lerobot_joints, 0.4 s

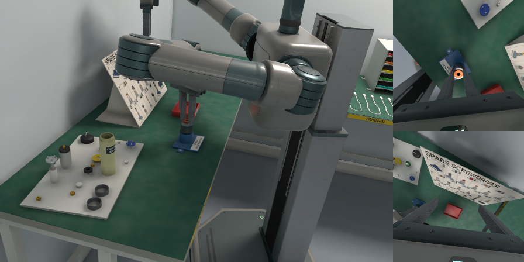R joints 117 60 -90 110 -69 107 -127, 507 -362 326, 0 0 -100, 0 -100 0, 128. L joints 99 4 -99 127 -87 73 -10, 341 -78 106, -5 -7 -100, 75 -66 0, 26. Torso joints 612. Camera 440 1066 701, -10 -87 -49, -99 7 8
{"right_j1.pos": 116.7, "right_j2.pos": 60.1, "right_j3.pos": -89.6, "right_j4.pos": 109.5, "right_j5.pos": -69.1, "right_j6.pos": 107.3, "right_j7.pos": -127.2, "right_grip.pos": 100, "left_j1.pos": 99.4, "left_j2.pos": 4.3, "left_j3.pos": -98.7, "left_j4.pos": 126.6, "left_j5.pos": -86.6, "left_j6.pos": 73.1, "left_j7.pos": -10.3, "left_grip.pos": 21, "t1.pos": 612.3}

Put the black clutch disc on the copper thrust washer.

{"right_j1.pos": 116.7, "right_j2.pos": 60.1, "right_j3.pos": -89.6, "right_j4.pos": 109.6, "right_j5.pos": -69.1, "right_j6.pos": 107.3, "right_j7.pos": -127.2, "right_grip.pos": 100, "left_j1.pos": 99.3, "left_j2.pos": 4.2, "left_j3.pos": -98.9, "left_j4.pos": 126.5, "left_j5.pos": -86.8, "left_j6.pos": 73.1, "left_j7.pos": -10.3, "left_grip.pos": 32, "t1.pos": 612.3}
